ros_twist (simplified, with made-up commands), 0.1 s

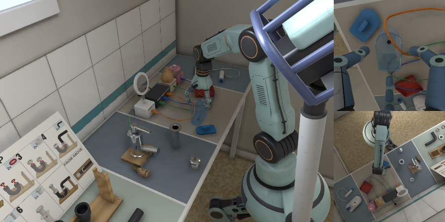R 256 -294 112, 1 0 -100, 57 -82 1, 88, tips 0 -52 147, 45 26 146, -45 26 146. Base. Camera 198 724 855, 17 -77 -62, -98 -19 -3

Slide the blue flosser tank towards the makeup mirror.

twist: {linear: {x: 0.000, y: 0.000, z: 0.000}, angular: {x: 0.00, y: 0.00, z: 0.00}}
gripper: {position: 0.088}
thumb: {thumb_x: 0.000, thumb_y: 0.000, thumb_z: 0.000}
index: {index_x: 0.000, index_y: 0.000, index_z: 0.000}
middle: {middle_x: 0.000, middle_y: 0.000, middle_z: 0.000}
cmd_vel: {linear: {x: 0.000, y: 0.000}, angular: {z: 0.00}}
